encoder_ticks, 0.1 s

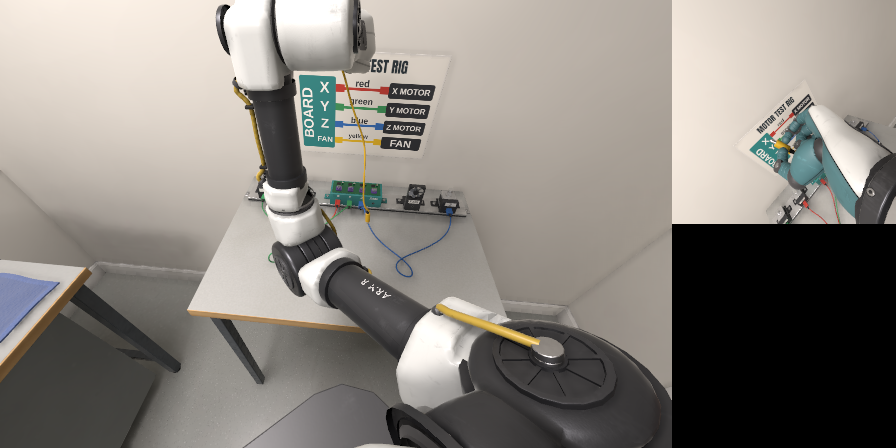R joints 60 -3 114 -45 -101 81, 525 -338 512, 93 -7 -37, -8 -100 -1, 1, tips 18 34 106, 19 56 108, 6 44 65, -10 42 58, -22 41 52. Torso joints 349. Base. Head -34 45. Camera 77 -49 631, 56 -40 -72, -56 -83 2
2735,2018,3343,1537,900,2974,1,18,34,106,19,56,108,6,44,65,-10,42,58,-22,41,52,349,0,0,2048,1658,2554

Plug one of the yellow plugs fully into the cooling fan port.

2712,1996,3364,1498,899,2962,0,17,39,104,19,52,105,6,45,64,-10,42,58,-21,41,52,349,0,0,2048,1658,2554
